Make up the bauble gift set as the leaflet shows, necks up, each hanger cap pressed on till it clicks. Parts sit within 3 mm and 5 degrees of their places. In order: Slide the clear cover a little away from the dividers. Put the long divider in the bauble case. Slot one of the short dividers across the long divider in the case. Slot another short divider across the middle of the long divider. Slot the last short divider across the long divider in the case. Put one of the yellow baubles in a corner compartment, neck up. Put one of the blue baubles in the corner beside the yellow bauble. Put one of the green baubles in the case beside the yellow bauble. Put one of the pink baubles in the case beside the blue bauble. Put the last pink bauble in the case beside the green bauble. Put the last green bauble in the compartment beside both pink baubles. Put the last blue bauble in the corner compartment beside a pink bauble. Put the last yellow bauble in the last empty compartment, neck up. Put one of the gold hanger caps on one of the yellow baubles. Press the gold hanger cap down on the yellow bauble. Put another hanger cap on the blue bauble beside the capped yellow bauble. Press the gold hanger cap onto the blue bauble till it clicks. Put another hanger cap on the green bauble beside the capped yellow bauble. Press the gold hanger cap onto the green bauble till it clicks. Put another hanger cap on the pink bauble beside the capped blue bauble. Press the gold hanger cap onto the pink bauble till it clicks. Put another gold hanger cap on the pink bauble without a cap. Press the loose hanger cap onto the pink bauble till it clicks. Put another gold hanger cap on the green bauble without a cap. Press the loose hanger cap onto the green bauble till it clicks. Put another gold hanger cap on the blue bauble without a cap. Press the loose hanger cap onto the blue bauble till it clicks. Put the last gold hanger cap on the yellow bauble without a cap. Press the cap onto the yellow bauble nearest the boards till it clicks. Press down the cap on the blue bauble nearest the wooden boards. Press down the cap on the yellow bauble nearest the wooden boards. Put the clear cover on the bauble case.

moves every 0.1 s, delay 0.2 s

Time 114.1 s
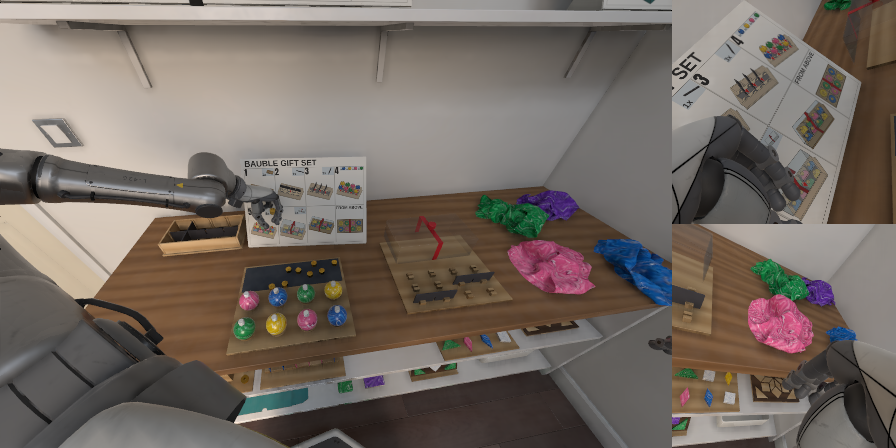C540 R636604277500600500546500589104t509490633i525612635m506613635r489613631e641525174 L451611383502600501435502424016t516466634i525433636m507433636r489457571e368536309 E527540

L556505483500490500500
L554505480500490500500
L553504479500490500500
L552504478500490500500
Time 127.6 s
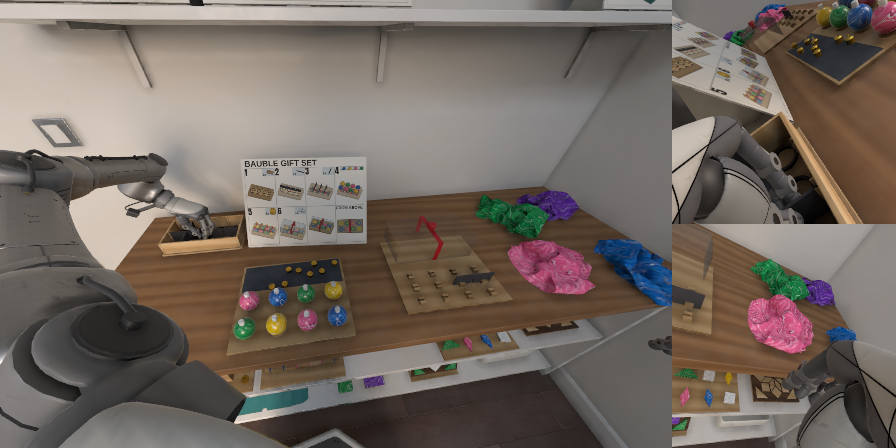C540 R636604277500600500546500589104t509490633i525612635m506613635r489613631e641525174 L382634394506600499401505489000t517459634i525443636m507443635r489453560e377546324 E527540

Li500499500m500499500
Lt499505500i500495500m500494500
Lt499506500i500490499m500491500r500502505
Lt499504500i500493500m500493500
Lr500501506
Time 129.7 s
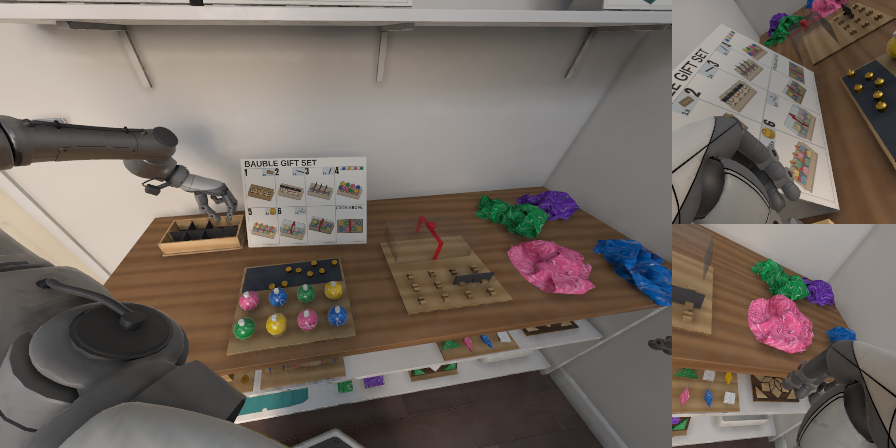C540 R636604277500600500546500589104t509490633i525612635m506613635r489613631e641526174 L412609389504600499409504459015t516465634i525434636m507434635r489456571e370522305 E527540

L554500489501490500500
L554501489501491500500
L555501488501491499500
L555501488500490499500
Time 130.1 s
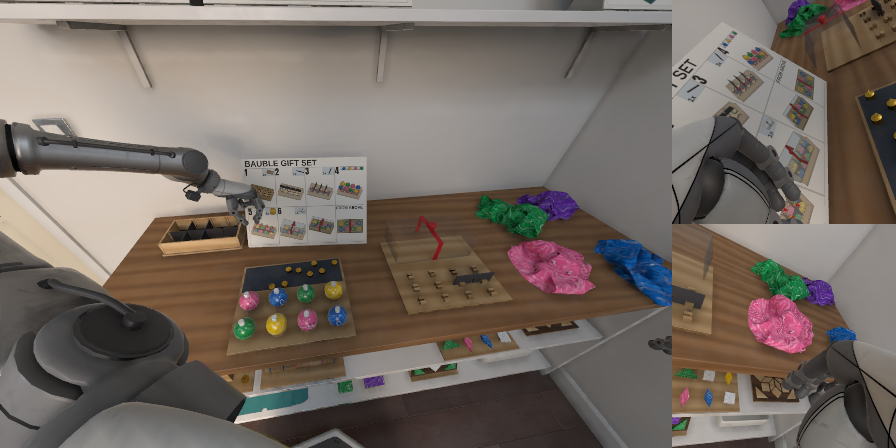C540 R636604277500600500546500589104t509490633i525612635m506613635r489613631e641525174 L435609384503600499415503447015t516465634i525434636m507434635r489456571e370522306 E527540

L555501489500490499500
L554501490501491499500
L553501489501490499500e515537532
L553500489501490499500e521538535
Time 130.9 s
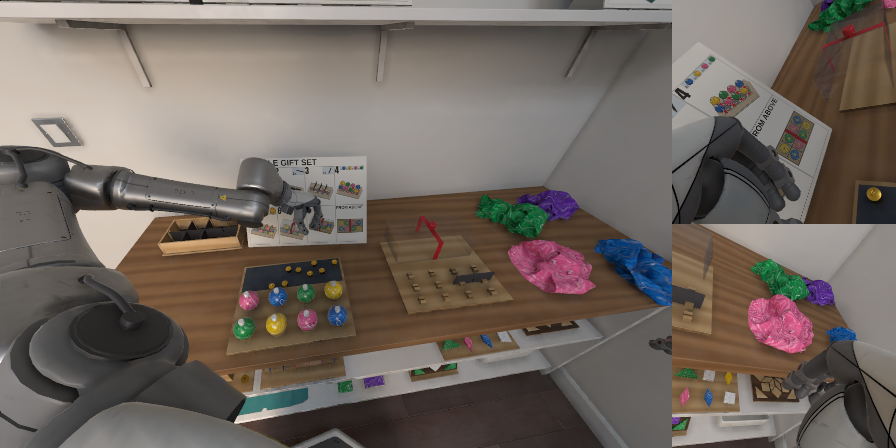C540 R636604277500600500546500589104t509490633i525612635m506613635r489613631e641525173 L482610376503600501434503425015t516465634i525434636m507434635r489456571e380547328 E527540

L553501489500491500500
L553500489500490500500e561529532
L553500489500490501500e565521529
L553501488500491501500
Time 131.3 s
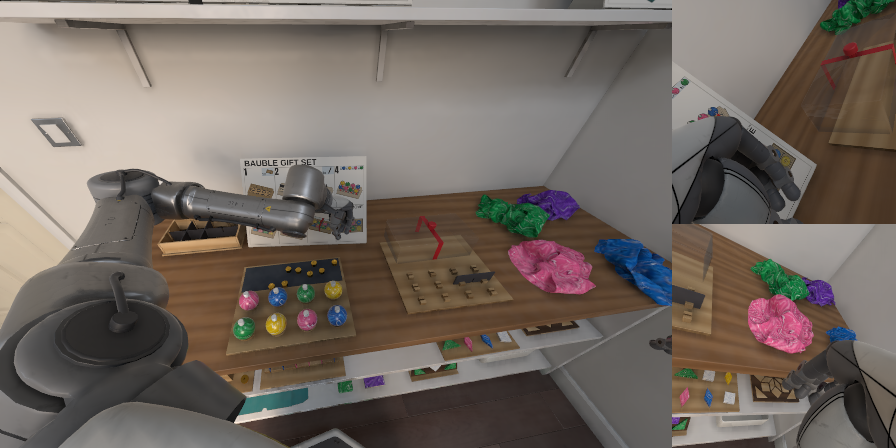C540 R636604277500600500546500589104t509490633i525612635m506613635r489613631e640525173 L508611371503600500447502415015t516465634i525434636m507434635r489456571e407567347 E527540

L553501488500491500500
L553499489500491500500
L552500489500491500500
L552500489501491500500e567506503
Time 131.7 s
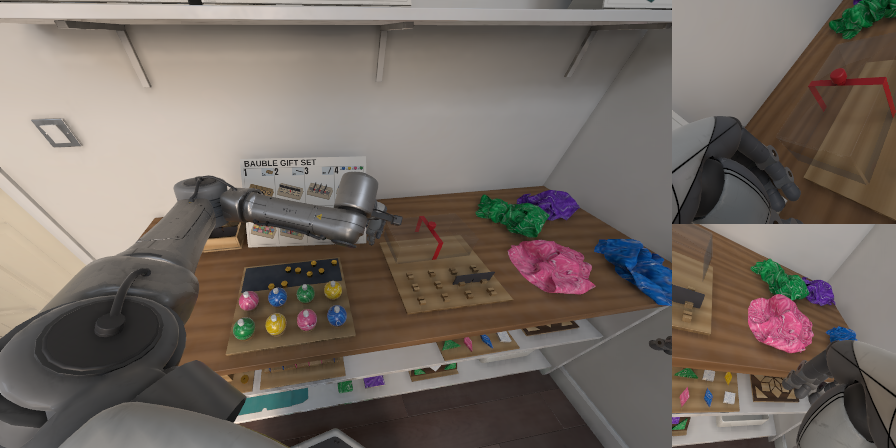C540 R636604277500600500546500589104t509490633i525612635m506613635r489613631e640525173 L532611366503600500460501408015t516465634i525434636m507434635r489456571e435574355 E527540

L552500489501490500500e566502499
L552500489500490500500e566501494
L552500489500491500500e563500490
L552500489501491500500e562498486
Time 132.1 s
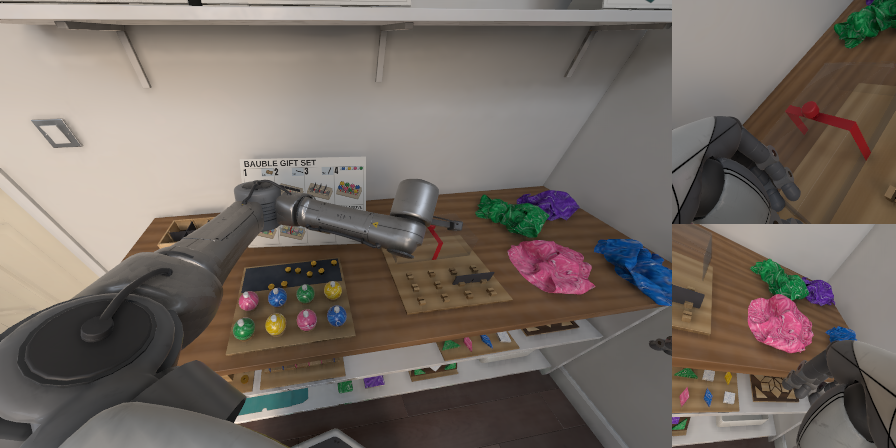C540 R636605277500600500546500589104t509490633i525612635m506613635r489613631e640525173 L552612362502600500473501404015t516465634i525434636m507434635r489456571e457576356 E527540

L552500489501491500500
L552500490500490499500
L551502490500490499500e557492474
L551506489500490500500e556480472
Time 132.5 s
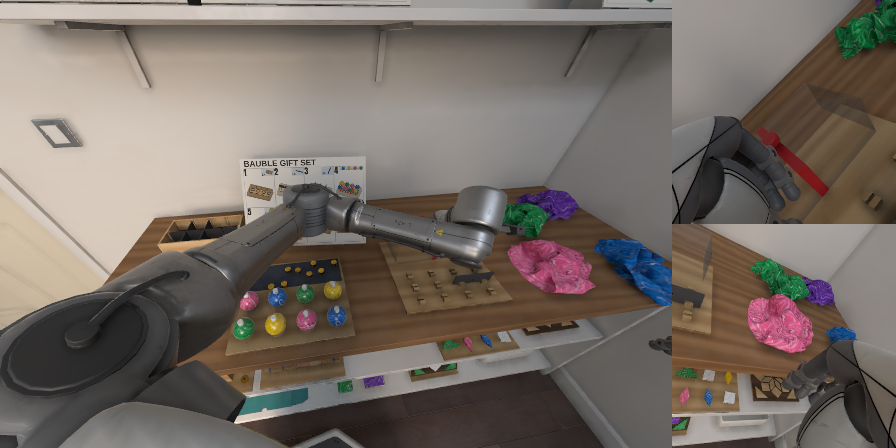C540 R636604277500600500546500589104t509490633i525612635m506613635r489613631e640525173 L575612358500600500486501401015t516465634i525434636m507434635r489456571e484575350 E527540

L547512490501490499500e554476470
L541520493501489499500e548488465
L528524496500490499500e536502467
L513523498500493498500e520511478
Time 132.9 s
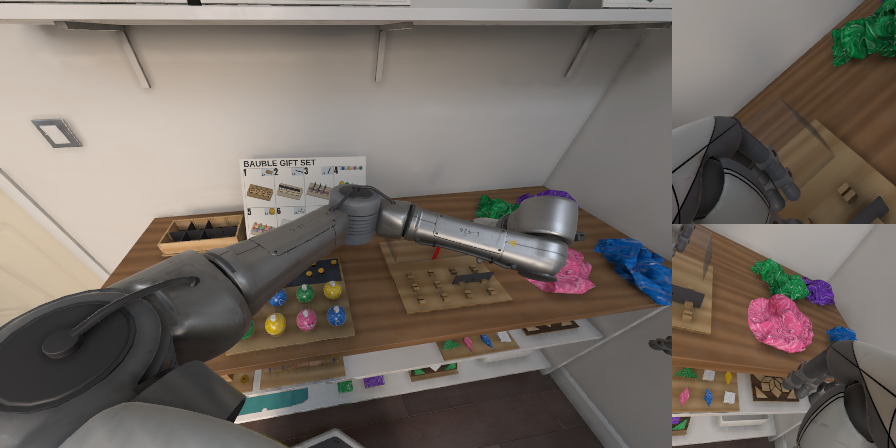C540 R636605277500600500546500589104t509490633i525612635m506613635r489613631e640525173 L600617353499600500504500400015t516465634i525434636m507434635r489456571e514567334 E527540

L503515500501496498500e508508489
L498507501
hold
hold
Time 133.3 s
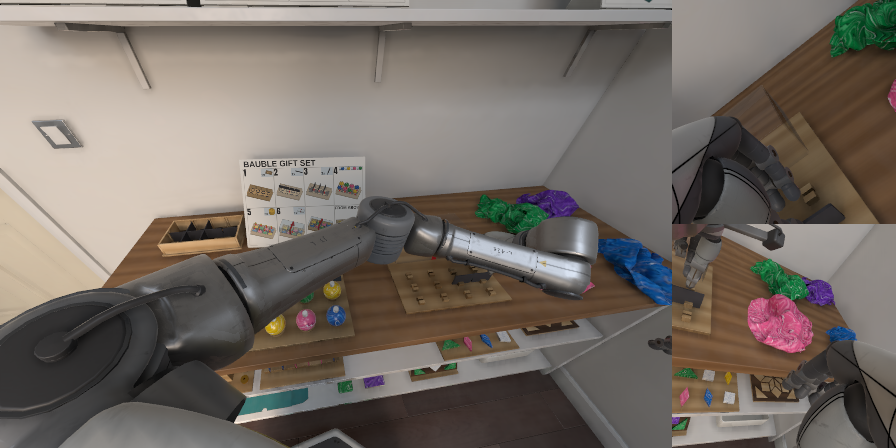C540 R636605277500600500546500589104t509490633i525612635m506613635r489613631e640525174 L606625352500600500514500401015t516465634i525434636m507434635r489456571e519570328 E527540

hold
hold
hold
L497500500
hold
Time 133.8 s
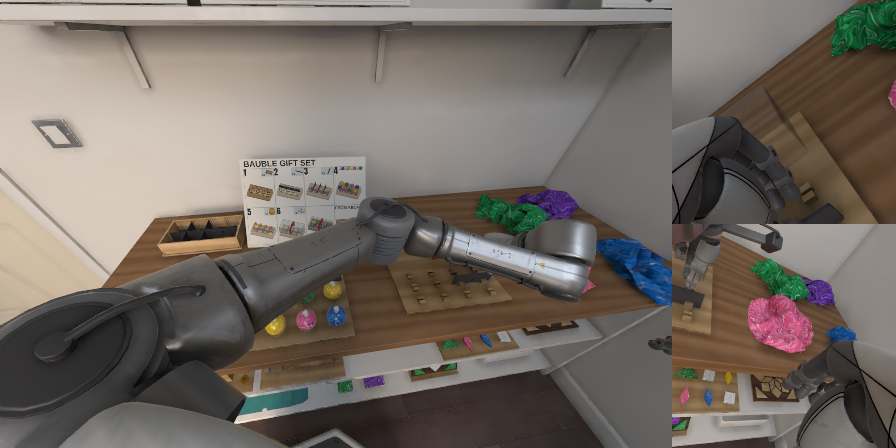C540 R636605277500600500546500589104t509490633i525612635m506613635r489613631e639525173 L606625352500600501514501401015t516465634i525434636m507434635r489456571e519570328 E527540

L497499500
hold
hold
L498504498
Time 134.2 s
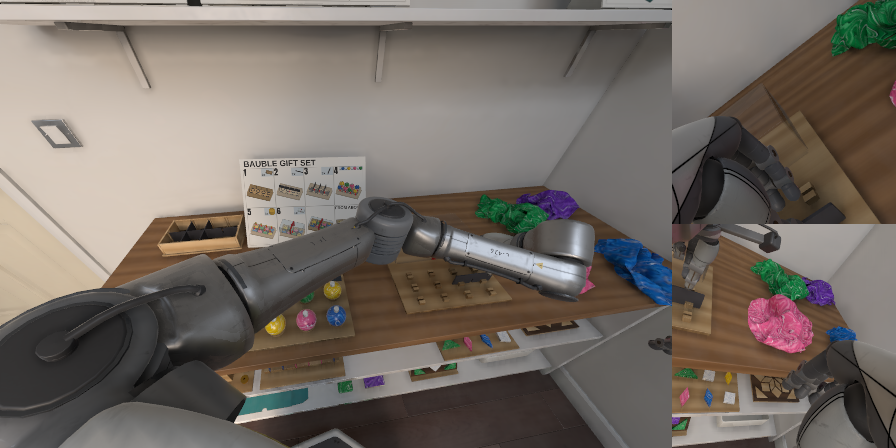C540 R636605277500600500546500589104t509490633i525612635m506613635r489613631e640525173 L605625352500600501514500401015t516465634i525434636m507434635r489456571e518570329 E527540

L498509498499500500500
L498511498
L498512498t500498500i500503500m500501501
L498512499t501495500i500506500m500504501
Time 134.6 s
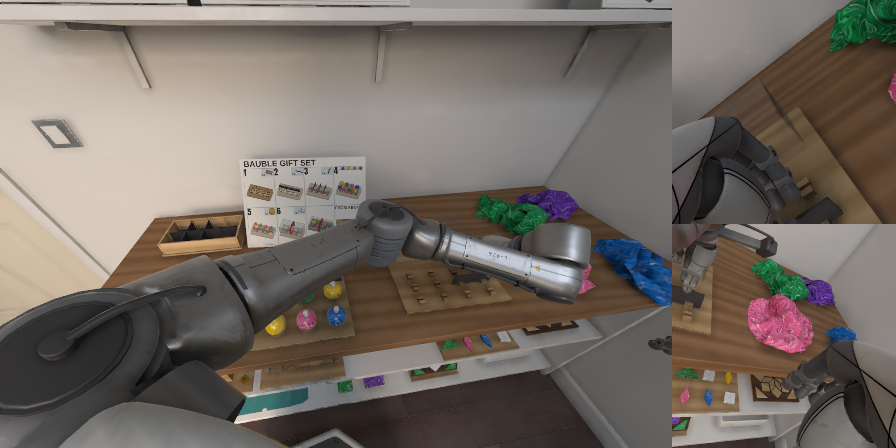C540 R636605277500600500546500589104t509490633i525612635m506613635r489613631e640525173 L605628352500600500514500401015t516465634i525434636m507434635r489456571e518571329 E527540

L498510500t501495500i500506500m500505500
Lt501495500i500507500m500506500
Lt501495500i500507499m500506499
L499499499t501495500m500506500
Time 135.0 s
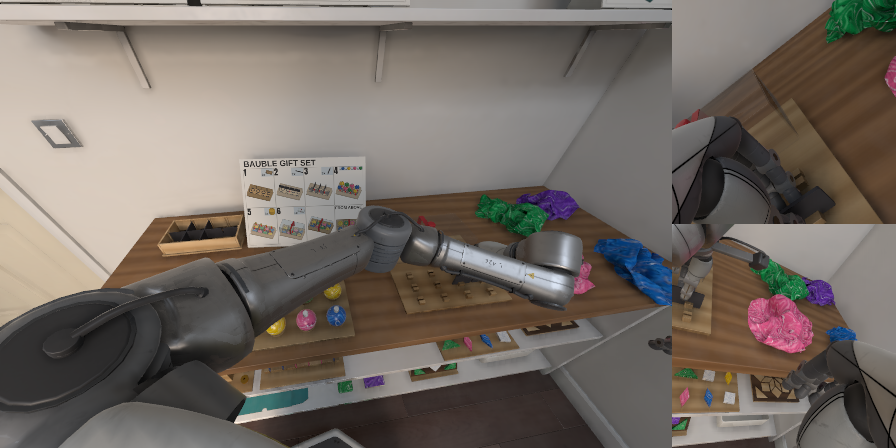C540 R636605277500600500546500589104t509490633i525612635m506613635r489613631e640525173 L605633352500600500514500401006t517461634i525439636m507438636r489456571e518574328 E527540

Lt500499499i500503499m500501499
Lt501492497i499504498m500502498r500500499
Lt501486494i498507497m499505496r500500497
L498498500t502482493i498509496m499507496
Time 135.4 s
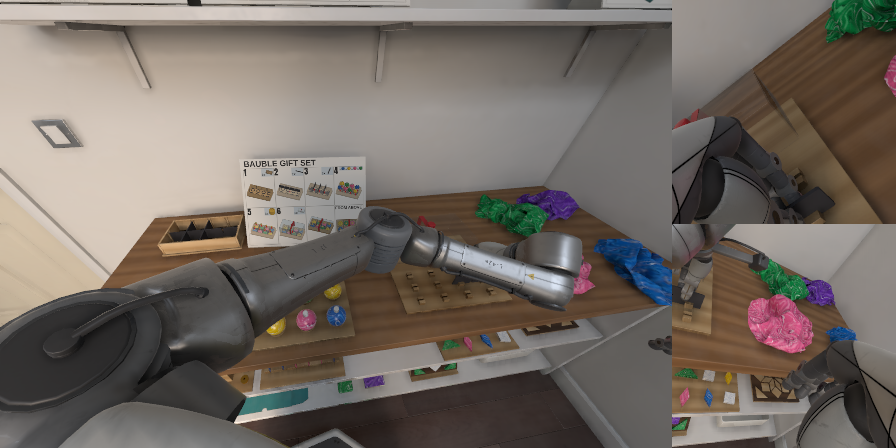C540 R636604277500600500546500589104t509490633i525612635m506613635r489613631e640525173 L605633352500600500514500401000t517459634i526443636m507442635r489456571e518575327 E527540

L498491500t501484494m499506497r500500497
L497483500500501500500t501485494r500500497
L492475501500503500500t501485494r500500497
L485471502500506500500t501485494i497509497r500500497
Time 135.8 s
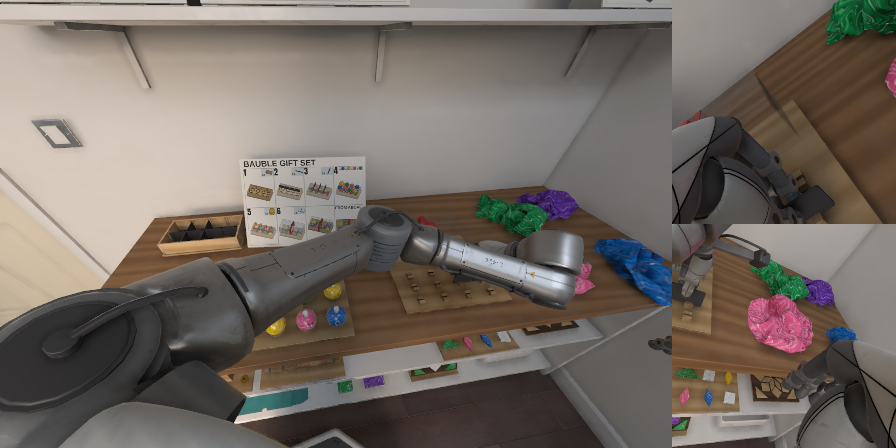C540 R636605277500600500546500589104t509490633i525612635m506613635r489613631e639525173 L605631352500600500514500401000t517457634i526443635m506442634r489456568e518574328 E527540

L470471506500508499500t501485494r500499497e468485532
L456474510500510499500t501485494r500499497e454477541
L447480512500510499500t501485494r500499497e447479540
L444485511499510500500t501485494e442487534
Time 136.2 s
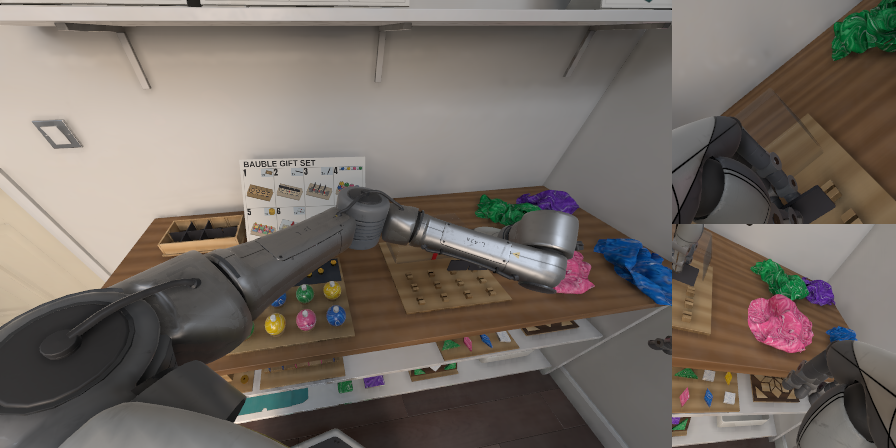C540 R636605277500600500545500589104t509490633i525612635m506613635r489613631e639525174 L596620354502600501504500400000t517457634i526443636m506442634r489456564e509569337 E527540

L444487511499510500500t501485494r500499498e441493528
L444488512499509500500t501485494e440493523
L444489512499509501500t501485494r500499499
L444488512499509500500t501485494
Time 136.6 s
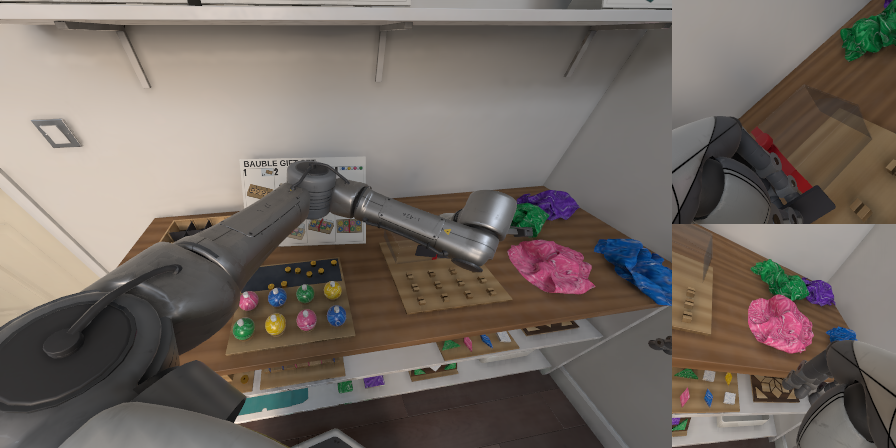C540 R636604277500600500546500589104t509490633i525612635m506613635r489613631e640525173 L570612359504600501487501401000t517457634i526443636m506442634r489454561e477562355 E527540

L444488512499509500500t501485494
L444489512499509500500t500485495
L445488512499510500500t500485495m500506498
L444489512499510500500t500485495
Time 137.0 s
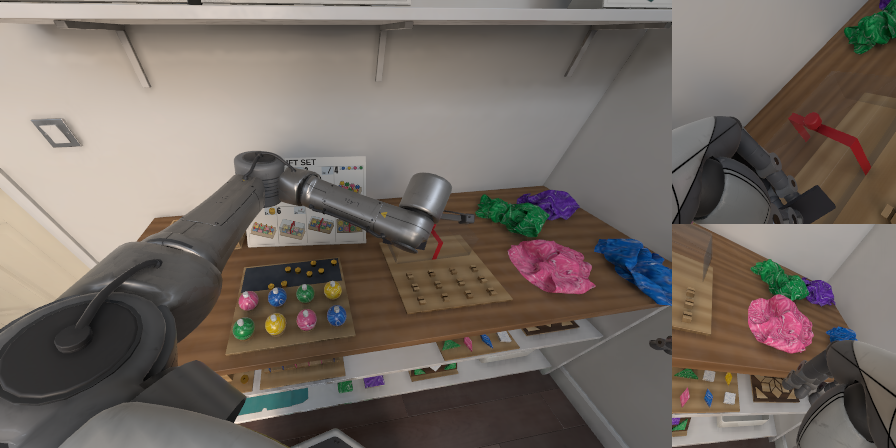C540 R636604277500600500545500589104t509490633i525612635m506613635r489613631e640525173 L547607364504600500474501404000t517457634i526443636m506442634r489454560e450559359 E527540

L444489511499509500500t500484494
L444488511499509499500t500484494
L445488512500509499500t500484494
L445488512500509500500t500485494
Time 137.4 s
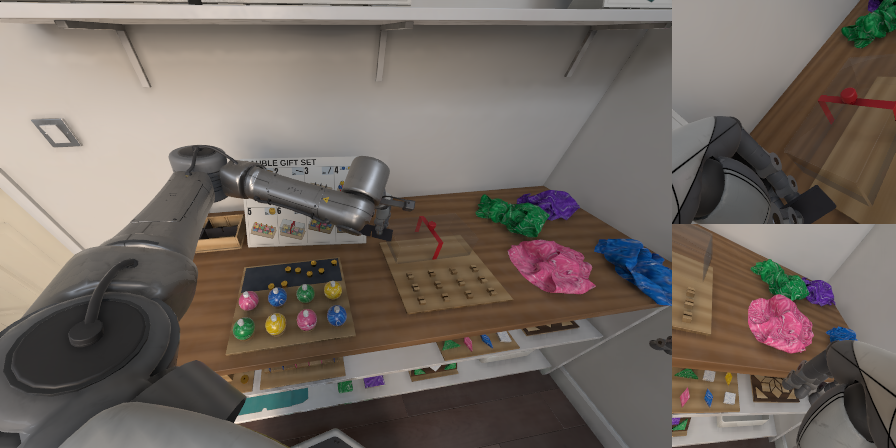C540 R636604277500600500546500589104t509490633i525612635m506613635r489613631e640525173 L527603369505600499461501408000t517457634i526443636m506442635r489454560e428555356 E527540

L445488512500509500500t500485494
L444488512499509499500t500485494e444471463
L445488511499509499500t500485494e449469460
L445488511500509499500t500485494e456470458
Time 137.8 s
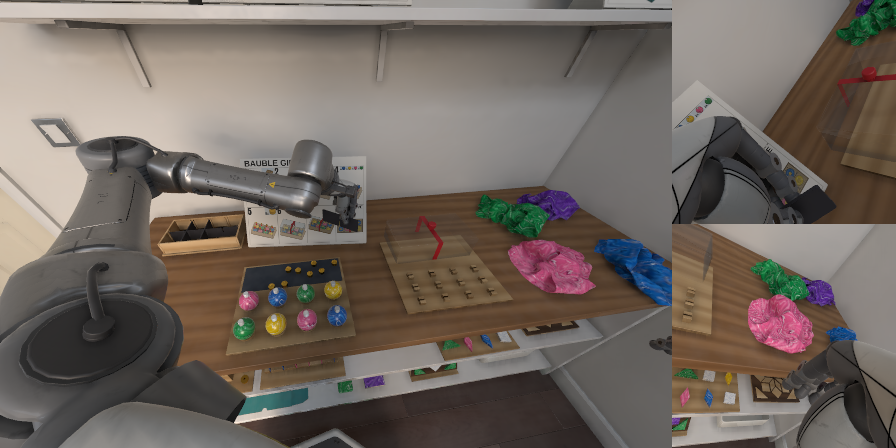C540 R636604277500600500546500589104t509490633i525612635m506613635r489613631e640525173 L503598374506600498449501414000t517457634i526443636m506442635r489454560e401547345 E527540

L445488512500509499500t500485494
L446488512500509499500t500485494
L446488512499509499500t500485494
L445488512499509499500t500485494
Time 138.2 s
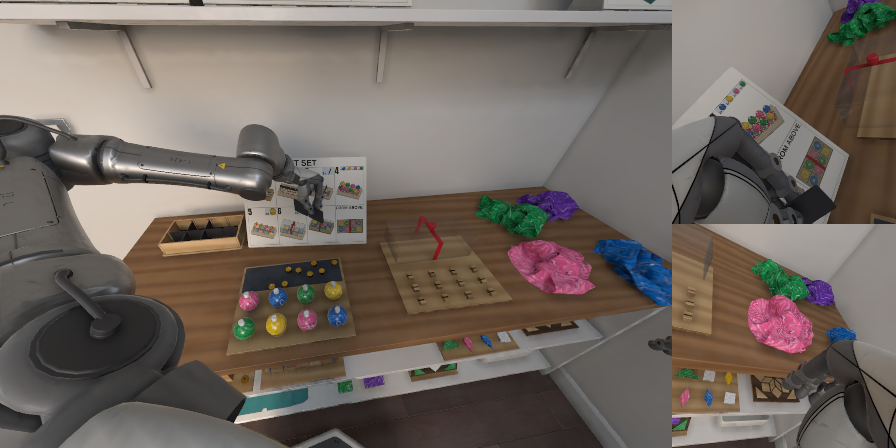C540 R636605277500600500545500589104t509490633i525612635m506613635r489613631e641525173 L480594379507600497437502422000t517457634i526443636m506443635r489454560e381534326 E527540

L445488512500509500500t500485494
L446488511500510500500t500485495
L446488511500510500500t499485495
L446488511500509500500t499485494
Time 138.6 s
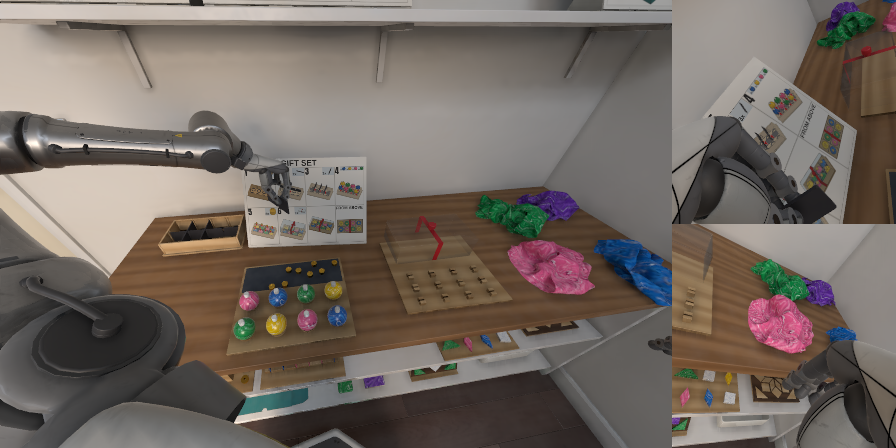C540 R636605277500600500546500589104t509490633i525612635m506613635r489613631e641525174 L456589385508600496427503431000t517457634i526443636m506443635r489454560e372524310 E527540

L446488511499509500500t499484494i498509496
L446488511499510500500t499485494
L446489510499510500500t499485494
L446490510499510500500t499485494
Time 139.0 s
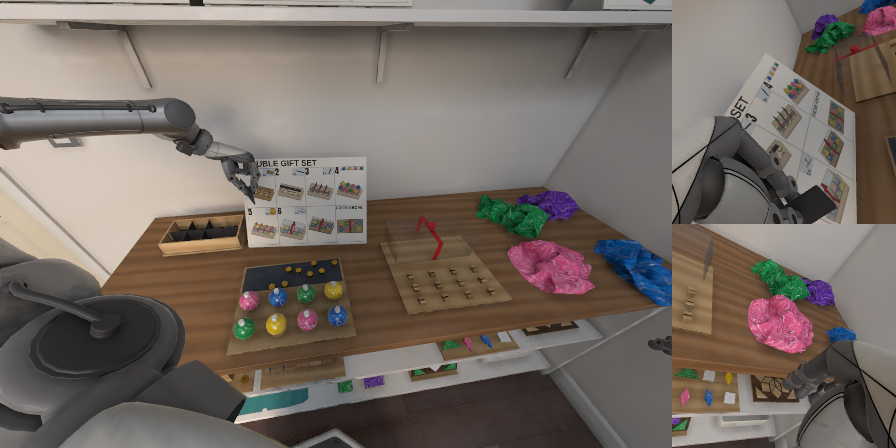C540 R636605277500600500546500589104t509490633i525612635m506613635r489613631e641525174 L433584390509600496419505442000t517457634i526444635m506443635r489454560e370519302 E527540

L446495511499511500500t499485494
L448504511499512500500t499485494
L456522509499514500500t499485495
L465538506499514500500t499485495
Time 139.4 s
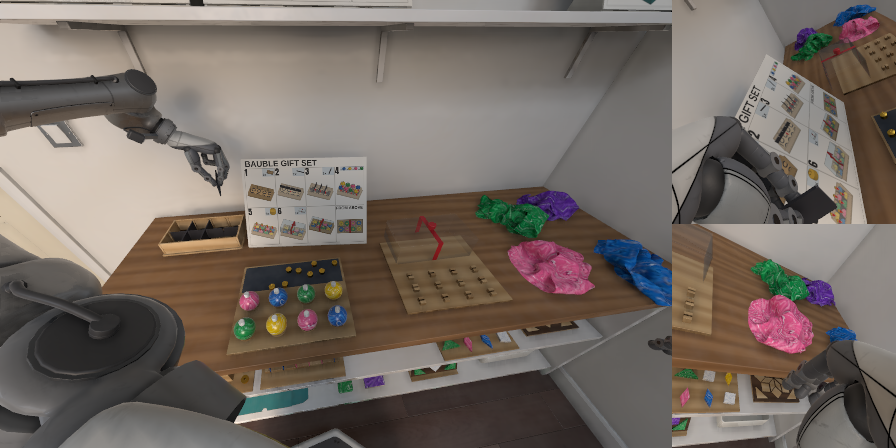C540 R636605277500600500545500589104t509490633i525612635m506613635r489613631e641525174 L410580395510599495411507455000t517457634i526444635m506443635r489454560e370520303 E527540

L479549503499513501500t499485495
L491554500499511501500t499484494
L498554499499510500500t499484494e512522526
L500550498500509500500t499484494
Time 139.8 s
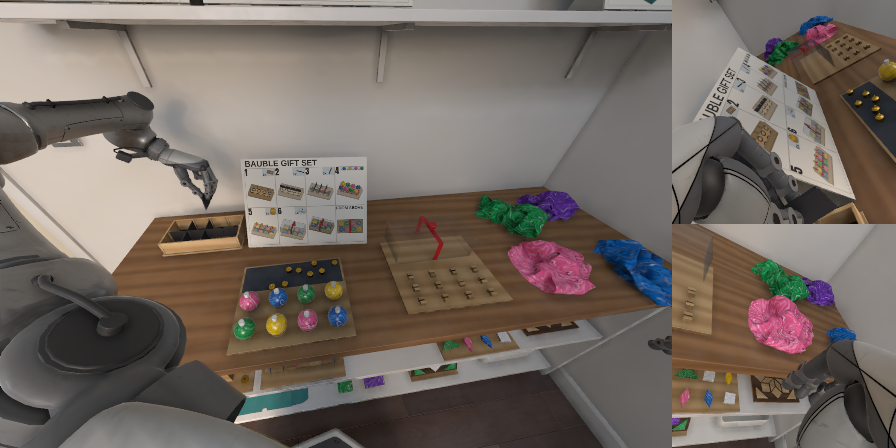C540 R637604277500600500546500589104t509490633i525612635m506613635r489613631e641525173 L397597397510599493404507473000t517458634i526444635m506443635r489454560e373527313 E527540

L501537499500507500500t499485494
L501525498500504500500t499485494
L501512498500502501500t499485494
Lt499485494
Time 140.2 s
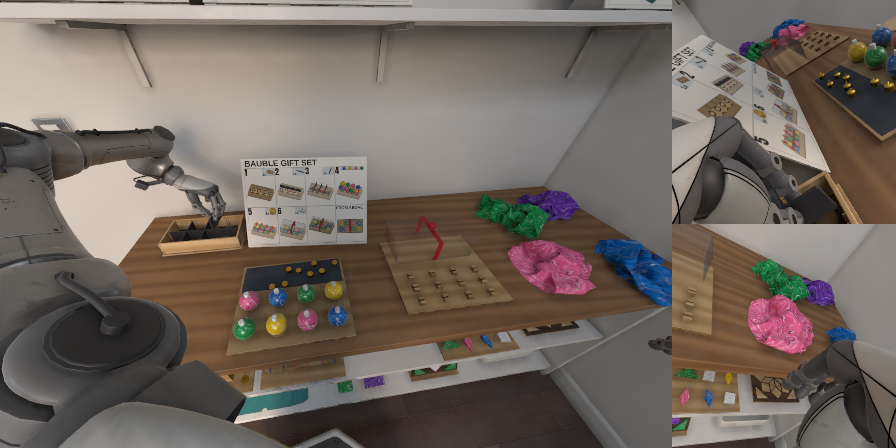C540 R636604277500600500546500589104t509490633i525612635m506613635r489613631e641525173 L397617397510599491402508485000t517457634i526444635m506442635r489454560e377536322 E527540

Lt499485495m500506497
Lt499485495
Lt499485495
Lt499484494
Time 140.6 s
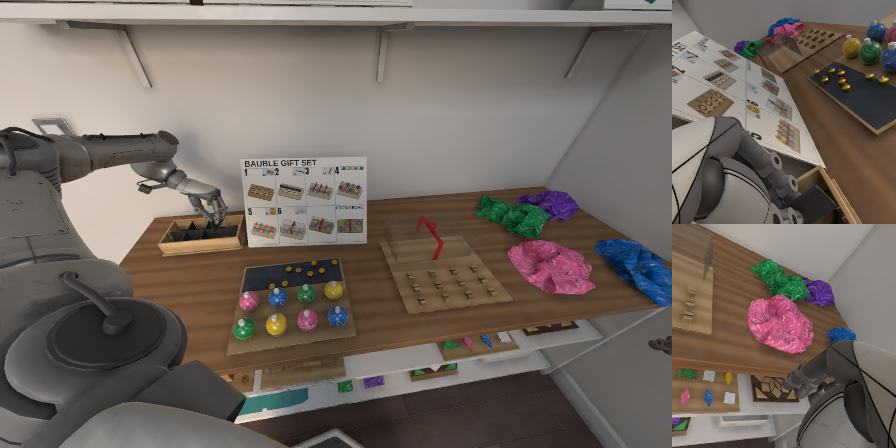C540 R636604277500600500546500589104t509490633i525612635m506613635r489613631e641525173 L397619397509599491401507486000t517458634i526444635m507443635r489454560e378538324 E527540

Lt499484494
L502498499t499485494
Lt499485494
Lt499485494
Lt499485494
L500499498t499485495
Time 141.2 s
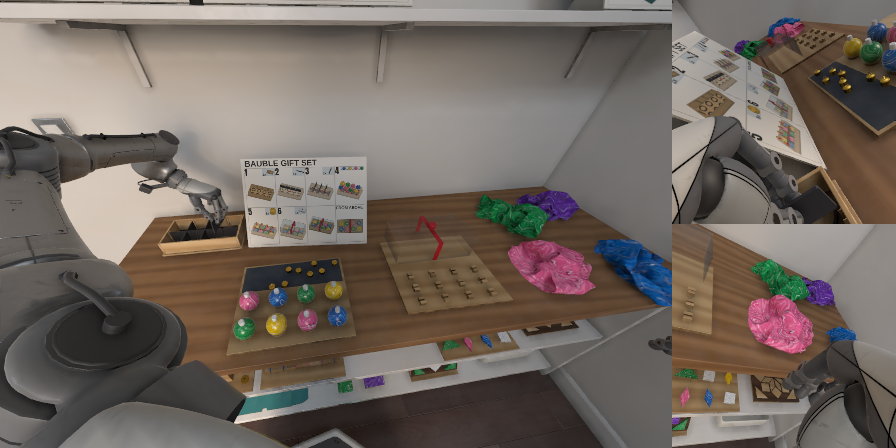C540 R636604277500600500546500589104t509490633i525612635m506613635r489613631e641525173 L397618397509599491401507486000t517457634i526444635m507443635r489454560e378538324 E527540

Lt499485495
L500500498501498499500t499485495
L500500498502497499500t499484494
L500500497502497500500t499484494
L500502497501497500500t499485494
L500505498t499485494
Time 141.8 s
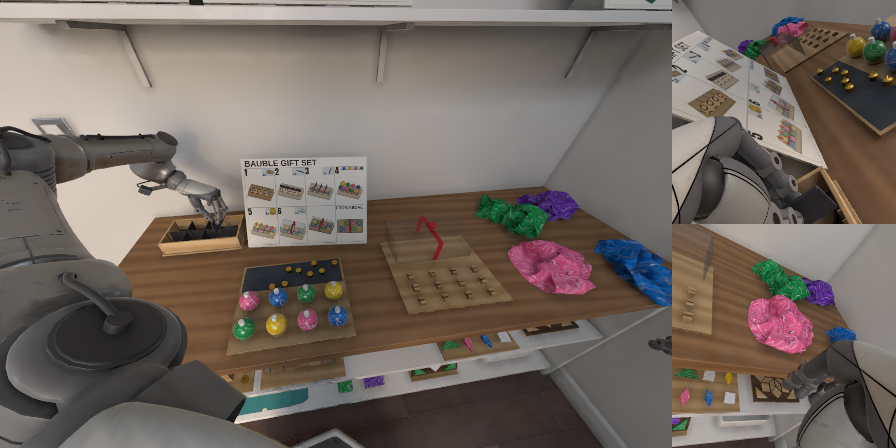C540 R636604277500600500546500589104t509490633i525612635m506613635r489613631e641525173 L397619397510599493402508483000t517457634i526444635m507442635r489454560e377537322 E527540

L500506499501500500500t499485494
L500506499t499485494
L500505499t499485494
L500502500t499485494
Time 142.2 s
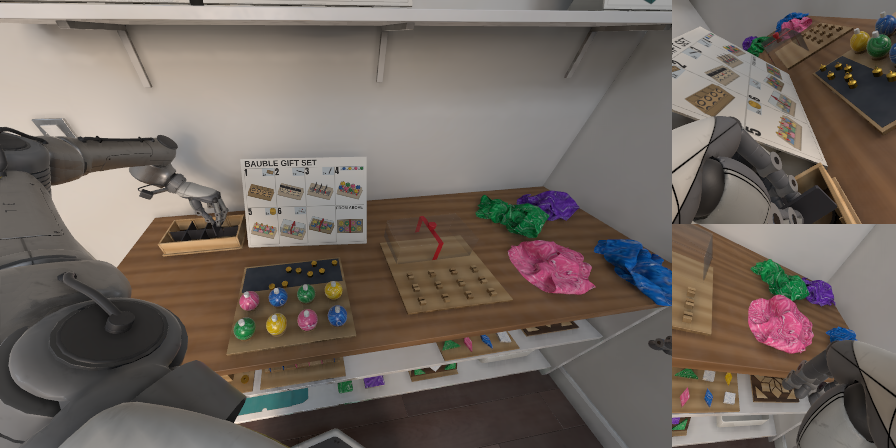C540 R636604277500600500546500589104t509490633i525612635m506613635r489613631e641525173 L397621397510599494402509481000t517457634i526444635m507443635r489454560e377537322 E527540

L501500500501500500500t499485495
L501500498503500501500t499485495
L500502496505500501500t499485495
L500502496506500501500t499484494
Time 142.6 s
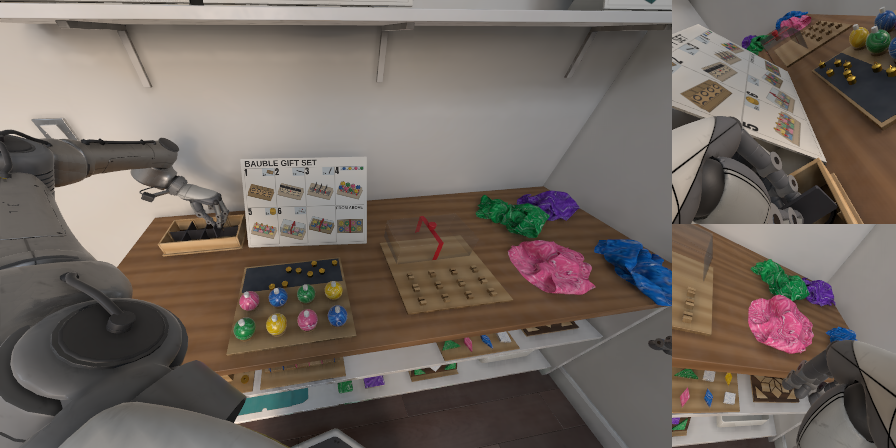C540 R636604277500600500546500589104t509490633i525612635m506613635r489613631e641525173 L397623397510599494402509481000t517457634i526444635m507443635r489454560e377538322 E527540

L500503496505500500500t499484494
L501503497504500500500t499485494
L501502498t499485494
L500500498t499485494
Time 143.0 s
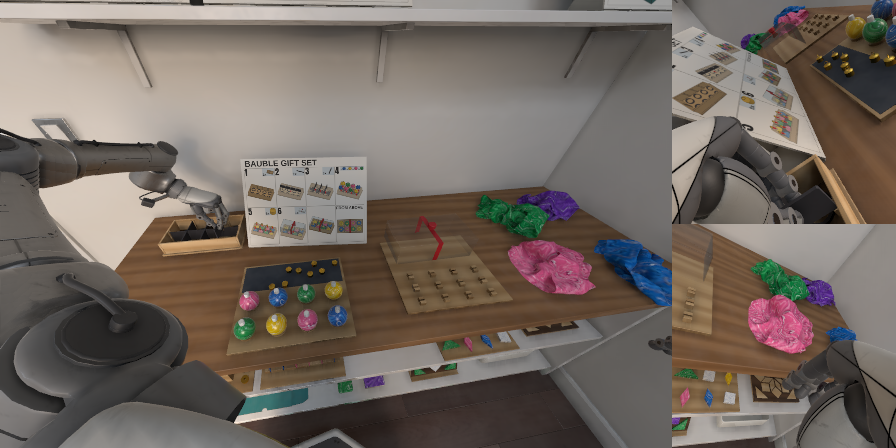C540 R636604277500600500546500589104t509490633i525612635m506613635r489613631e641525173 L397624396509600502402509482000t517457634i526444635m507443635r489454560e375536319 E527540

Lt499485494
Lt499485494
Lt499485495
L500500499t499485495
